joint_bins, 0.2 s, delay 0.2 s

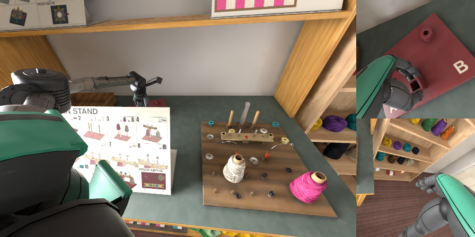R joints 44 90 13 118 97 -102 29, 354 -367 436, 0 0 -100, 100 0 0, 96, tips 15 -12 123, 21 106 124, 4 106 125, -13 107 122, -28 104 102. L joints 101 79 -117 70 79 -58 60, 457 626 40, -13 -24 -96, -45 -85 27, 23, tips 15 -35 123, 23 -73 126, 5 -73 126, -10 -42 57, -22 -41 51. Torso joints 271. Base. Head 41 36. Camera 110 62 515, 55 53 -65, 65 -75 -6

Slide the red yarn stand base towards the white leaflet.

128 128 128 128 128 128 128 255 128 128 128 128 128 128 128 128 128 128 128 128 128 128 128 129 131 129 140 121 123 139 20 128 128 128 128 128 128 128 128 128 128 128 128 128 128 128 128 128 128 128 128 128
